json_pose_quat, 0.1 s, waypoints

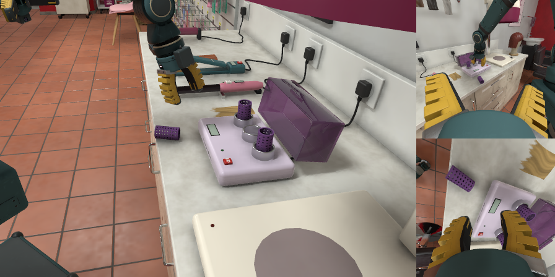R 524 -312 998, 15 -29 -95, 95 -24 22, 48. L 460 98 1142, 2 -100 -7, -98 -1 -18, 87. Camera -20 -707 1304, 72 43 -54, 53 -85 3
{"right": {"position": [0.524, -0.312, 0.998], "rotation": [0.160, 0.787, 0.595, -0.028], "gripper": 0.048}, "left": {"position": [0.460, 0.098, 1.142], "rotation": [0.432, 0.475, -0.556, 0.528], "gripper": 0.087}}

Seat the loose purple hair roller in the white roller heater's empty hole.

{"right": {"position": [0.521, -0.303, 0.996], "rotation": [0.167, 0.755, 0.632, -0.045], "gripper": 0.047}}
